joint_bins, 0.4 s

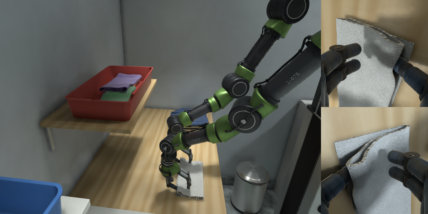R joints -15 22 40 -6 -57 -158, 465 -107 40, -55 0 -84, -84 8 54, 34, tips 0 -26 145, 12 25 146, -12 26 146. L joints -19 26 33 -6 -54 -155, 469 76 39, -55 1 -84, 83 7 -55, 34, tips 0 26 146, 12 -25 147, -12 -25 146. Torso joints 810. Base. Camera 465 837 806, 13 -89 -43, -99 -14 0

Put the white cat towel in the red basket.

129 126 134 127 133 129 69 128 128 128 128 128 128 128 128 128 128 125 135 125 133 128 69 128 128 128 128 128 128 128 128 128 128 128 128 128
